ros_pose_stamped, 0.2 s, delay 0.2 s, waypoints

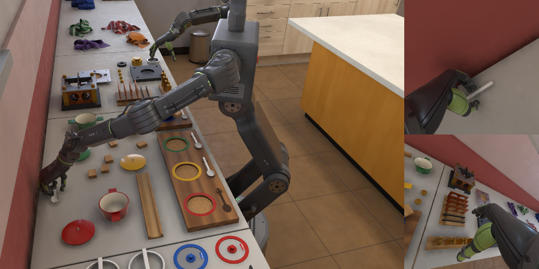R 387 -336 227, -1 0 -100, 100 0 -1, 96, tips 15 -12 123, 21 106 124, 4 106 125, -13 107 122, -28 104 102. L 601 460 14, -1 0 -100, -86 -51 1, 27, tips 15 -25 124, 24 -67 125, 7 -67 125, -10 -40 66, -21 -39 60. Base. Camera -30 1344 936, 10 -82 -56, -99 -15 4
right_pose: {position: {x: 0.3873, y: -0.3357, z: 0.2267}, orientation: {x: -0.706, y: -0.709, z: 0.003, w: 0.005}}
right_gripper: {position: 0.0960}
right_thumb: {thumb_x: 0.0150, thumb_y: -0.0121, thumb_z: 0.1231}
right_index: {index_x: 0.0211, index_y: 0.1057, index_z: 0.1242}
right_middle: {middle_x: 0.0039, middle_y: 0.1063, middle_z: 0.1253}
right_ring: {ring_x: -0.0125, ring_y: 0.1067, ring_z: 0.1216}
right_little: {little_x: -0.0282, little_y: 0.1044, little_z: 0.1022}
left_pose: {position: {x: 0.6008, y: 0.4597, z: 0.0143}, orientation: {x: 0.868, y: -0.497, z: -0.006, w: 0.005}}
left_gripper: {position: 0.0271}
left_thumb: {thumb_x: 0.0150, thumb_y: -0.0253, thumb_z: 0.1240}
left_index: {index_x: 0.0238, index_y: -0.0673, index_z: 0.1248}
left_middle: {middle_x: 0.0066, middle_y: -0.0674, middle_z: 0.1248}
left_ring: {ring_x: -0.0098, ring_y: -0.0401, ring_z: 0.0658}
left_little: {little_x: -0.0215, little_y: -0.0387, little_z: 0.0597}
base: {forward: 0.0000, left: 0.0000, turn_left: 0.000}

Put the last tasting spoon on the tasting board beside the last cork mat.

right_pose: {position: {x: 0.3875, y: -0.3350, z: 0.2269}, orientation: {x: -0.705, y: -0.709, z: 0.003, w: 0.003}}
right_thumb: {thumb_x: 0.0149, thumb_y: -0.0120, thumb_z: 0.1231}
left_pose: {position: {x: 0.5993, y: 0.4597, z: 0.0117}, orientation: {x: 0.869, y: -0.495, z: -0.007, w: 0.007}}
left_gripper: {position: 0.0127}
left_thumb: {thumb_x: 0.0150, thumb_y: -0.0329, thumb_z: 0.1246}
left_index: {index_x: 0.0238, index_y: -0.0598, index_z: 0.1256}
left_middle: {middle_x: 0.0066, middle_y: -0.0587, middle_z: 0.1256}
left_ring: {ring_x: -0.0099, ring_y: -0.0400, ring_z: 0.0658}
left_little: {little_x: -0.0212, little_y: -0.0387, little_z: 0.0598}
base: {forward: -0.0002, left: 0.0000, turn_left: 0.000}
